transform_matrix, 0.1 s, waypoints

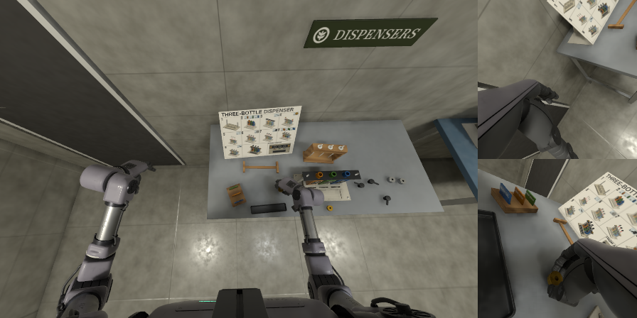R 373 -242 21, 0 0 -100, 76 65 0, 22, tips 15 29 124, 22 66 125, 5 66 125, -11 40 64, -27 38 57. L 394 404 240, -22 22 -95, -92 26 28, 96, tips 15 12 123, 26 -105 124, 5 -106 125, -16 -106 122, -40 -102 103. Base. Camera 216 -2 916, 36 -1 -93, -3 -100 0
right matrix: -0.649 0.761 -0.002 0.373 0.761 0.649 0.001 -0.242 0.002 -0.001 -1.000 0.021; gripper: 0.022; thumb: 0.015 0.029 0.124; index: 0.022 0.066 0.125; middle: 0.005 0.066 0.125; ring: -0.011 0.040 0.064; little: -0.027 0.038 0.057
left matrix: -0.310 -0.924 -0.223 0.394 -0.939 0.261 0.222 0.404 -0.147 0.278 -0.949 0.240; gripper: 0.096; thumb: 0.015 0.012 0.123; index: 0.026 -0.105 0.124; middle: 0.005 -0.106 0.125; ring: -0.016 -0.106 0.122; little: -0.040 -0.102 0.103
base: 0.000 0.000 0.000

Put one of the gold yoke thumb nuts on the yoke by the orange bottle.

right matrix: -0.645 0.765 -0.005 0.374 0.765 0.645 0.005 -0.243 0.007 -0.001 -1.000 0.037; gripper: 0.008; thumb: 0.017 0.048 0.118; index: 0.021 0.057 0.123; middle: 0.005 0.057 0.122; ring: -0.011 0.040 0.062
left matrix: -0.307 -0.927 -0.215 0.394 -0.940 0.260 0.221 0.404 -0.149 0.270 -0.951 0.240
